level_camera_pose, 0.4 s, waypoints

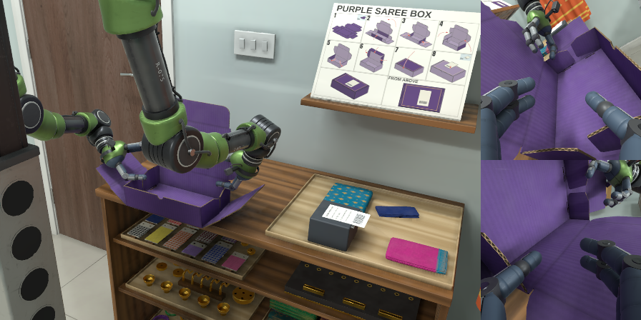R -60 606 1256, -73 50 47, -42 -87 27, 45, tips 0 -31 145, 12 30 147, -12 30 147. L -276 606 1300, 93 23 -27, -36 66 -66, 59, tips 0 38 145, 12 -38 146, -12 -38 146. Base. Camera 715, 1 41 91, 100 -3 0
R485652564427550547458413527045t500500500i500500500m500500500 L431651575593523473464566434059t500500500i500500500m500500500 B500500500

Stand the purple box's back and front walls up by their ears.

R485652564427549547459413526052t500493501 L431656579596522481473537411066t500507501
